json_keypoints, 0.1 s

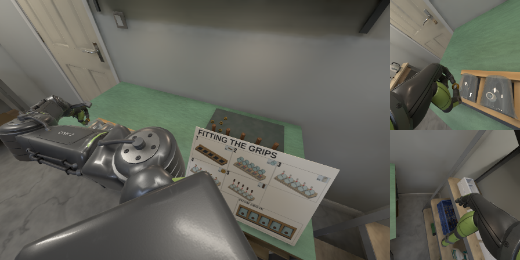R 504 -189 506, 0 0 -100, 100 0 0, 96, tips 15 -12 123, 21 106 124, 4 106 125, -13 107 122, -28 104 102. L -242 823 98, -3 9 -100, -10 -99 -8, 6, tips 18 -32 107, 18 -61 108, 6 -45 62, -10 -43 56, -22 -42 51. Base. Head 66 46. Camera 51 75 616, 28 63 -72, 91 -41 0
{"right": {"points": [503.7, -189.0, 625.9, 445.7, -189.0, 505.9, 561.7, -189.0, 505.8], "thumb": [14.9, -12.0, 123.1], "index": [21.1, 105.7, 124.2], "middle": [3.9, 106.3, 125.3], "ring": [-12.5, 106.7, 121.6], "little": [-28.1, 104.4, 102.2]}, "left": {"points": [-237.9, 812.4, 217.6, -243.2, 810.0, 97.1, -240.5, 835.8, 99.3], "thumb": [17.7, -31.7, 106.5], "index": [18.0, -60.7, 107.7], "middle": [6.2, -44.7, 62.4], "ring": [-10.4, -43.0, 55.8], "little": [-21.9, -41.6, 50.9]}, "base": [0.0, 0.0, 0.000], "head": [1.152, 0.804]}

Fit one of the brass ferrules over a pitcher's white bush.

{"right": {"points": [504.0, -189.0, 625.8, 445.8, -189.0, 505.9, 561.8, -189.0, 505.7]}, "left": {"points": [-240.7, 817.7, 215.7, -241.6, 812.3, 95.4, -239.6, 832.2, 96.2], "thumb": [17.7, -35.1, 105.1], "index": [19.0, -54.5, 104.5], "middle": [6.2, -44.7, 62.3], "ring": [-10.6, -43.4, 55.5], "little": [-21.5, -41.5, 50.9]}, "base": [0.1, 0.0, 0.000], "head": [1.150, 0.803]}
